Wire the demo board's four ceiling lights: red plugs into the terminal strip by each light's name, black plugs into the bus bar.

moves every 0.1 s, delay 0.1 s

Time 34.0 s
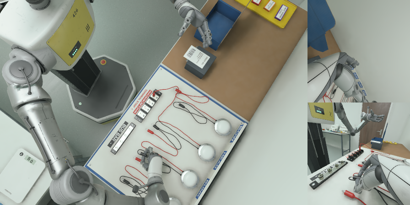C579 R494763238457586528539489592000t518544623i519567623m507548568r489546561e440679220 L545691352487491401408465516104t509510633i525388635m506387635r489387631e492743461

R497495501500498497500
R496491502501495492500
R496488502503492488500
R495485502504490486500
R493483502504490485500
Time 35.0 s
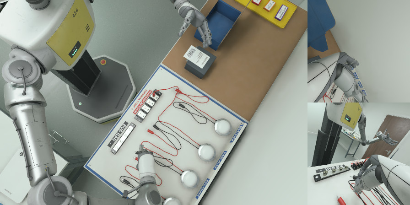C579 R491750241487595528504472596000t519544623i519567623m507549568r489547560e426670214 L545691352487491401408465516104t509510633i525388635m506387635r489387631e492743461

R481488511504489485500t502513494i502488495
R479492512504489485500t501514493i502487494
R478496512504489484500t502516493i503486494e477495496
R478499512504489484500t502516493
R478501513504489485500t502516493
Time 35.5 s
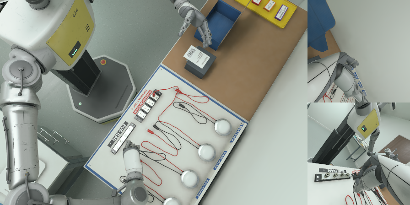C579 R482744246509593534476469592000t519544623i518567623m507549568r489547560e412666211 L545691352487491401408465516104t509510633i525388635m506387635r489387631e492743461

R479503512504490485500t502515493
R480506511505490485500t502515493
R482508509504489485500t502515493
R485510507504489485500t502515493
R488511506504489485500t502515493
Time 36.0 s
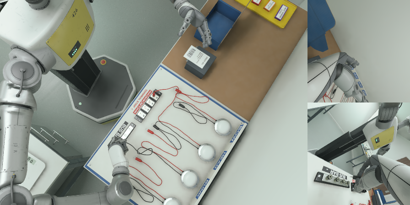C579 R471747253528585545449473582000t519545622i519567624m507549568r489547560e400667209 L545691352487491401408465516104t509510633i525388635m506387635r489387631e492743461

R491512505504489484500t501513494i501488494
R494513503503490484500t501508497i500492497
R496512502503490485500t501507497i500493497
R497511501503490485500t501507497
R498510500503491486500t500507497
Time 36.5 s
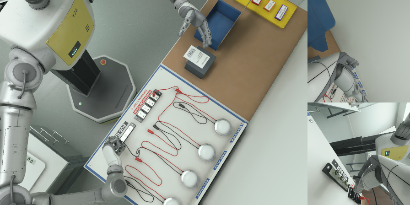C579 R468753255541571557428486568000t519545623i518567624m507549568r489547560e397673209 L545691352487491401408465516104t509510633i525388635m506387635r489387631e492743461

R498508500503492489500t500507497
R499506500501495493500
R500504500500498496500
hold
hold
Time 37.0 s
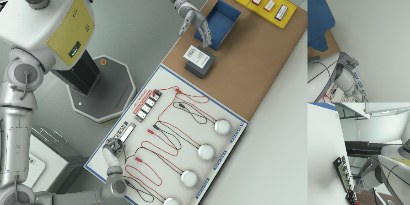C579 R468757255545561565419498558000t519544623i518567624m507549568r489547560e397677209 L545691352487491401408465516104t509510633i525388635m506387635r489387631e492743461

hold
Rt500508497
Rt500508497
Rt500508497
Rt500508497
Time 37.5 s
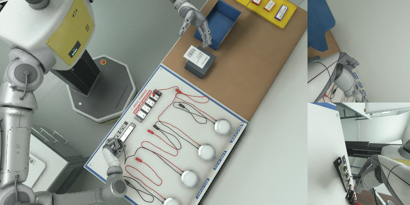C579 R468757255546561565419498559000t519544623i518567624m507549568r489547560e397677209 L545691352487491401408465516104t509510633i525388635m506387635r489387631e492743461

Rt500508497
R499500501500499500500t500508497
R499501500499499499500t500508496
R498501500498499499500t500508496
R498501500t500507497
R499502501t499507497
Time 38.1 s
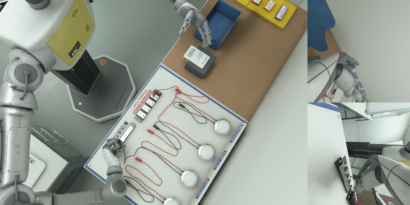C579 R467758255545561565418499557000t519545622i518568624m507549568r489547560e397677209 L545691352487491401408465516104t509510633i525388635m506387635r489387631e492743461

R500504501t499507497
R499504501t499507497
R499503501t499507497
R499503501t499507497
Rt499507497
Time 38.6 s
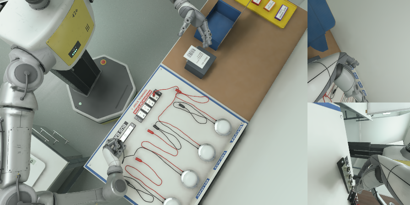C579 R467760255545561565418499557000t519544622i518567624m507549568r489547560e398678209 L545691352487491401408465516104t509510633i525388635m506387635r489387631e492743461

Rt499508497
Rt500510496i502491496
Rt499511496i502489496
Rt499513495i502488495
Rt500514494i503487494
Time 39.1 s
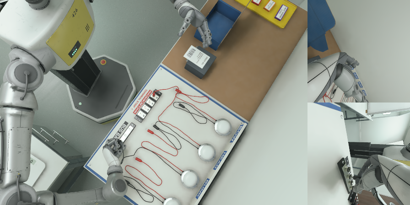C579 R467760255545561565418499557000t519545622i518567623m507549568r489547560e398678209 L545691352487491401408465516104t509510633i525388635m506387635r489387631e492743461

R500501500t501520490i504481490m500500501
R500502500t503531481i506470481r500499501e506499500
R499504501t504537475i506465474e506500500
R500506500t504537474e505505500
R499507500t505537474i507465474r500500499
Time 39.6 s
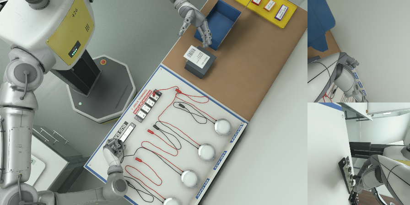C579 R468761255545561565418499557000t519546622i519567623m507549568r489546561e399678209 L545691352487491401408465516104t509510633i525388635m506387635r489387631e492743461

R498508501t505537474m500500499
R498508501t504537474
Rt504537475
Rt505537474
R498503500t505537475i508465476
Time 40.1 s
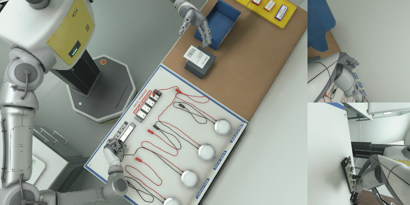C579 R468763255545561565418500557000t519546622i518567622m507549568r489546560e400679209 L545691352487491401408465516104t509510633i525388635m506387635r489387631e493744461

R497501500t505537475
R497499500t505537474
R497497500t505537474
Rt505537474
Rt505537474i508464475
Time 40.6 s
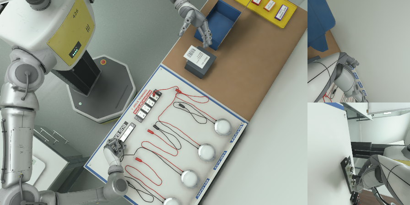C579 R468763255545561565418500558000t519546622i519567622m507549568r489546560e399679209 L545691351487491401408465516104t509510633i525388635m506387635r489387631e493744461

Rt505537474
Rt506537474
Rt506537474
Rt506537474
Rt503528483i505473484
R498498501t501509497i502491497
Rt500499500i499500500
Ri499501500
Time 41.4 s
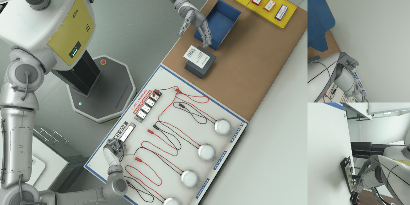C579 R467762255545561565418500557000t519546623i519567623m507549568r489546560e399679209 L545691352487491401408465516104t509510633i525388635m506387635r489387631e493744461

Rt500500499i499501499
Rt500500499i500501499
Rt500498499i500503499
Rt498491499i499508500m500499504r500499504
Rt498487500i499507501m500498508r500499506
Rt498490500i499504501m500499509r500499506
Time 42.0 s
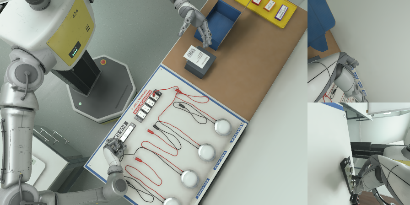C579 R467762255545561565418499557003t518541622i518572622m507548568r489546561e399679209 L545691352487491401408465516104t509510633i525388635m506387635r489387631e493744461

Ri500499501m500500507r500499506
Rm500500505r500499505
Ri500497500r500499504
Ri500497500
R499499500i500497500
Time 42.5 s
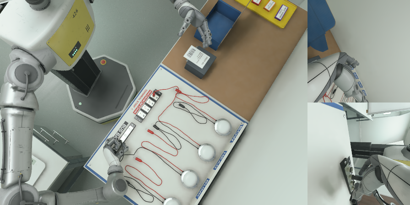C579 R467762255545561565418499557013t516531622i517575624m507547579r489544570e399679209 L545691352487491401408465516104t509510633i525388635m506387635r489387631e493744461

R497497498i500497500
R496495496
R495492494499501502500
R494490493499503505500i500499500
R493486493498506509500
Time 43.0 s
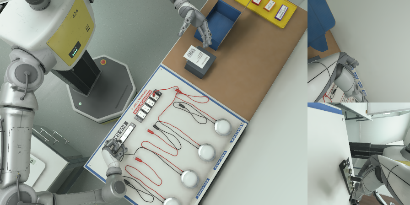C579 R466760253545562564419499558012t516531622i518571624m507547580r489544571e398677209 L545691352487491401408465516104t509510633i525388635m506387635r489387631e493744461

R494483492497509513500
R497479494497510515500
R500476497497510515500
R505476501496510515500
R510477504496510515500
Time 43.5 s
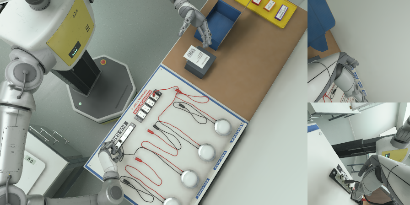C579 R464751248538575554431484571011t516531622i518571624m507547580r489544571e394670209 L545691352487491401408465516104t509510633i525388635m506387635r489387631e493744461

R517481508497510515500
R521487510497510514500e520495500
R523493510497510514500e526496501
R523496510497511515500e529500502
R524498511497511515500
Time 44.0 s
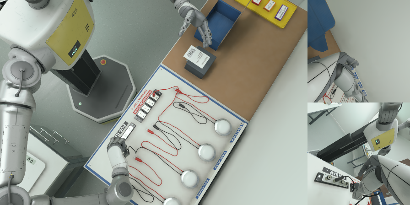C579 R473743251524587542452473583011t516531622i518571624m507547580r489544571e402665210 L545691352487491401408465516104t509510633i525388635m506387635r489387631e492743461

R524498510496510514500
R524499510496510514500
R524500510497511515500
R524502510497511515500
R524503510496510514500
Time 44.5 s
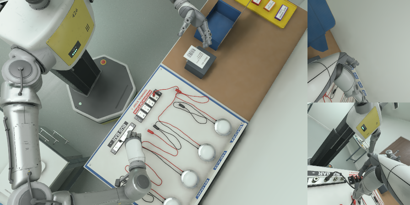C579 R486744256505594534479468592011t516531622i518571624m507547580r489544571e417666212 L545691352487491401408465516104t509510633i525388635m506387635r489387631e492743461

R522507509496510514500
R520511508496510514500
R516514507496510514500
R513516506496511514500
R509517504496511514500
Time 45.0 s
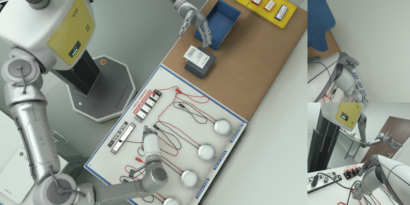C579 R497749260484595528505472596011t516531622i518571624m507547580r489544571e433669216 L545691352487491401408465516104t509510633i525388635m506387635r489387631e492743461

R506517503497510514500
R505516502497510514500
R505515501496510514500
R504513501496510514500
R503511502496510514500
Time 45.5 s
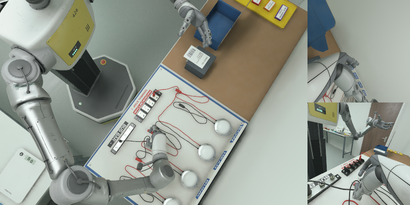C579 R500758262463589528531484594011t516531622i518571624m507547580r489544571e442674221 L545691352487491401408465516104t509510633i525388635m506387635r489387631e492743461

R502510501496510514500e516505509
R502508501497509512500
R502506501498506508500t500500501
R500504500498503505500
R499502500
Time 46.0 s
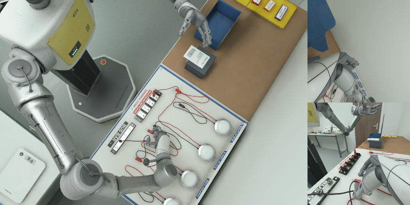C579 R502764262447579530548499588012t516531622i518571624m507547580r489544571e449677225 L545691352487491401408465516104t509510633i525388635m506387635r489387631e492743461

hold
R499499501
Rt500500499
hold
hold
R500506506
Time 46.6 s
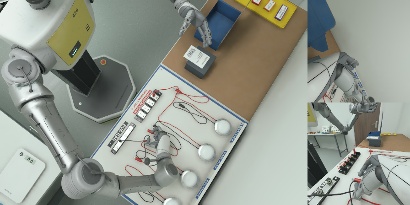C579 R502764262446579530549500587012t516531622i518571624m507547580r489544571e449677225 L545691352487491401408465516104t509510633i525388635m506387635r489387631e492743461

R500512512
R500515513500501500500
R499516511t500501500
R499514506
R499510502500500499500
